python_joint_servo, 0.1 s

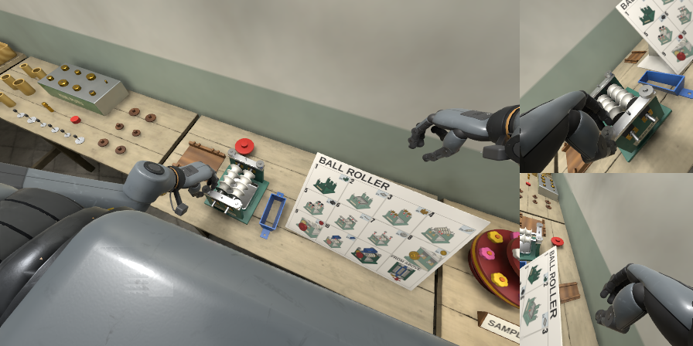R joints 18 64 -14 129 67 -71 9, 521 -215 1149, 0 -1 -100, 78 62 0, 21, tips 17 28 123, 25 66 125, 6 65 125, -13 40 67. L joints -32 96 -33 132 -25 -24 95, 320 286 943, 1 1 -100, -95 30 -1, 25, tips 14 -24 123, 25 -65 125, 6 -66 125, -14 -43 56. Torso joints 811. Base. Head 22 60. Camera 112 25 1549, 46 18 -87, 37 -93 0
right.servo_j([0.313, 1.124, -0.252, 2.244, 1.167, -1.246, 0.165])
right.gripper.move(0.021)
right.move_thumb(0.017, 0.028, 0.123)
right.move_index(0.025, 0.066, 0.125)
right.move_middle(0.006, 0.065, 0.125)
right.move_ring(-0.013, 0.040, 0.067)
left.servo_j([-0.558, 1.676, -0.581, 2.312, -0.430, -0.425, 1.652])
left.gripper.move(0.025)
left.move_thumb(0.014, -0.024, 0.123)
left.move_index(0.025, -0.065, 0.125)
left.move_middle(0.006, -0.066, 0.125)
left.move_ring(-0.014, -0.043, 0.056)
torso.move(0.811)
base.move(0.000, 0.000, 0.000)
head.move(0.379, 1.051)

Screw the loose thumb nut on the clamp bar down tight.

right.move_ring(-0.013, 0.040, 0.066)
left.gripper.move(0.035)
left.move_thumb(0.016, -0.020, 0.123)
left.move_index(0.026, -0.072, 0.125)
left.move_middle(0.006, -0.072, 0.125)
left.move_ring(-0.014, -0.040, 0.063)
